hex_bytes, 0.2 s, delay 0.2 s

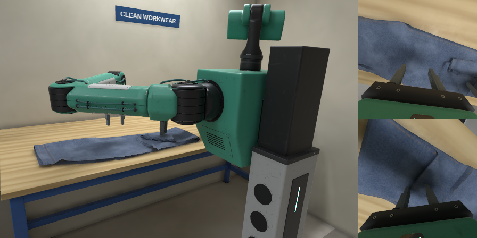R -63 400 1252, -2 100 -5, -26 -5 -96, 40. L -291 335 1156, 0 99 -11, 82 6 57, 61. Base. Camera 1248, 1 25 97, 100 -5 0

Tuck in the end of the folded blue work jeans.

7FE7EF82B800800800A2C800800800800800800726800800800
